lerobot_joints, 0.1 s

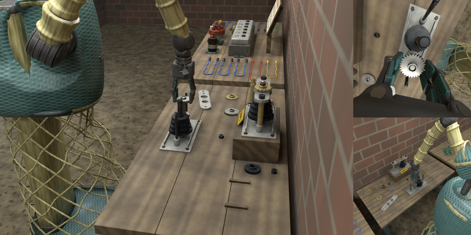R joints 148 5 15 129 -29 -24 -45, 556 -132 158, -1 1 -100, -99 13 2, 53. Torso joints 648. Base. Camera 663 -1577 784, -8 89 -44, 100 8 -3
{"j1.pos": 147.9, "j2.pos": 5.0, "j3.pos": 14.7, "j4.pos": 129.1, "j5.pos": -28.9, "j6.pos": -24.0, "j7.pos": -45.5, "grip.pos": 47, "t1.pos": 648.2, "forward.pos": 0.0, "left.pos": 0.0, "turn_left.pos": 0.0}

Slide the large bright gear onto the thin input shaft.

{"j1.pos": 145.4, "j2.pos": 3.4, "j3.pos": 13.8, "j4.pos": 129.1, "j5.pos": -29.5, "j6.pos": -21.0, "j7.pos": -44.8, "grip.pos": 34, "t1.pos": 648.2, "forward.pos": 0.0, "left.pos": 0.0, "turn_left.pos": 0.0}
